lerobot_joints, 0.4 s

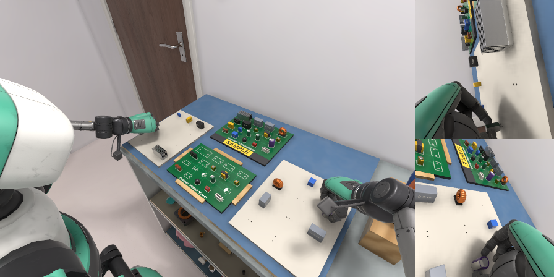R joints 124 70 -113 88 117 -52 -37, 601 -338 45, 0 -1 -100, 71 71 0, 14, tips 15 27 125, 15 67 125, 6 44 74, -10 40 66, -22 39 59. L joints 115 93 -113 138 18 -49 15, 527 327 48, 56 55 -62, -72 69 -4, 3, tips 15 -31 124, 16 -53 125, 6 -45 63, -10 -43 56, -22 -41 51. Torso joints 126. Base. Camera 219 -349 551, 51 57 -64, 69 -72 -10
{"right_j1.pos": 124.2, "right_j2.pos": 69.9, "right_j3.pos": -113.2, "right_j4.pos": 88.0, "right_j5.pos": 117.0, "right_j6.pos": -52.0, "right_j7.pos": -36.8, "right_grip.pos": 14, "right_thumb_x.pos": 15.1, "right_thumb_y.pos": 26.6, "right_thumb_z.pos": 124.6, "right_index_x.pos": 14.9, "right_index_y.pos": 67.1, "right_index_z.pos": 125.1, "right_middle_x.pos": 6.3, "right_middle_y.pos": 43.7, "right_middle_z.pos": 74.3, "right_ring_x.pos": -9.8, "right_ring_y.pos": 40.1, "right_ring_z.pos": 66.5, "right_little_x.pos": -21.6, "right_little_y.pos": 39.3, "right_little_z.pos": 59.3, "left_j1.pos": 114.6, "left_j2.pos": 92.5, "left_j3.pos": -112.9, "left_j4.pos": 138.3, "left_j5.pos": 17.6, "left_j6.pos": -49.2, "left_j7.pos": 15.0, "left_grip.pos": 3, "left_thumb_x.pos": 15.2, "left_thumb_y.pos": -30.8, "left_thumb_z.pos": 124.2, "left_index_x.pos": 16.4, "left_index_y.pos": -52.9, "left_index_z.pos": 125.4, "left_middle_x.pos": 6.2, "left_middle_y.pos": -45.1, "left_middle_z.pos": 62.7, "left_ring_x.pos": -9.8, "left_ring_y.pos": -42.9, "left_ring_z.pos": 55.6, "left_little_x.pos": -22.0, "left_little_y.pos": -41.4, "left_little_z.pos": 50.7, "t1.pos": 126.4, "forward.pos": 0.0, "left.pos": 0.0, "turn_left.pos": 0.0}

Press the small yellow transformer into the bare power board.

{"right_j1.pos": 124.2, "right_j2.pos": 69.8, "right_j3.pos": -113.2, "right_j4.pos": 87.9, "right_j5.pos": 117.0, "right_j6.pos": -52.0, "right_j7.pos": -36.7, "right_grip.pos": 14, "right_thumb_x.pos": 14.6, "right_thumb_y.pos": 25.9, "right_thumb_z.pos": 123.8, "right_index_x.pos": 14.8, "right_index_y.pos": 67.0, "right_index_z.pos": 125.1, "right_middle_x.pos": 6.3, "right_middle_y.pos": 43.6, "right_middle_z.pos": 74.3, "right_ring_x.pos": -9.8, "right_ring_y.pos": 40.1, "right_ring_z.pos": 66.5, "right_little_x.pos": -21.5, "right_little_y.pos": 39.3, "right_little_z.pos": 59.2, "left_j1.pos": 114.1, "left_j2.pos": 92.3, "left_j3.pos": -113.3, "left_j4.pos": 138.0, "left_j5.pos": 16.6, "left_j6.pos": -48.9, "left_j7.pos": 15.8, "left_grip.pos": 0, "left_thumb_x.pos": 17.1, "left_thumb_y.pos": -42.7, "left_thumb_z.pos": 120.9, "left_index_x.pos": 18.5, "left_index_y.pos": -40.0, "left_index_z.pos": 120.4, "left_middle_x.pos": 6.2, "left_middle_y.pos": -45.1, "left_middle_z.pos": 62.6, "left_ring_x.pos": -10.0, "left_ring_y.pos": -42.4, "left_ring_z.pos": 56.0, "left_little_x.pos": -21.6, "left_little_y.pos": -41.4, "left_little_z.pos": 50.8, "t1.pos": 126.4, "forward.pos": 0.0, "left.pos": -0.1, "turn_left.pos": 0.0}
